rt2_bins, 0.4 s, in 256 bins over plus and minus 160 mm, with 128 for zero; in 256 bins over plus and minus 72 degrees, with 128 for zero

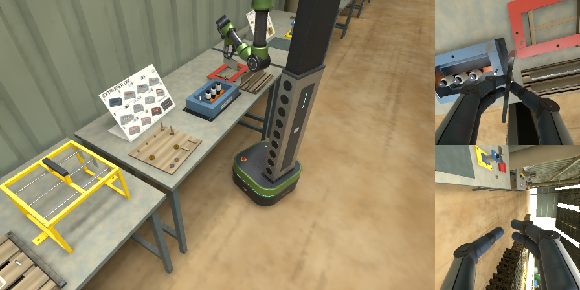R 263 -662 1245, 35 -87 -34, 13 -32 94, 12, tips 0 -15 146, 12 14 147, -12 14 146. L 365 161 1093, 2 6 -100, 2 -100 -5, 2, tips 0 11 144, 12 -8 146, -12 -8 147. Base. Camera -912 1248 1846, 58 -45 -68, -61 -79 1

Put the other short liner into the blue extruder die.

0 128 128 128 128 128 128 231 128 128 128 128 128 128 128 128 128 116 167 84 127 128 151 255 128 128 128 128 128 128 128 128 128 128 128 128
